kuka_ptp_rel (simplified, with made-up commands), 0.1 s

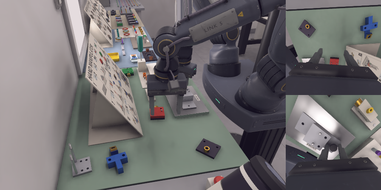R joints -13 39 29 119 -46 50 -148, 327 -11 820, 0 0 -100, 70 -71 0, 31. L joints 8 22 13 98 -28 64 -80, 458 244 907, 0 0 -100, 99 -12 0, 72. Torso joints 430. Base. Camera 587 753 1323, -10 -82 -56, -99 14 -4

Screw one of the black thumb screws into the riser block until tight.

R: PTP_REL {A1 1.02, A2 0.42, A3 1.35, A4 0.10, A5 -1.00, A6 0.55, A7 -5.90}
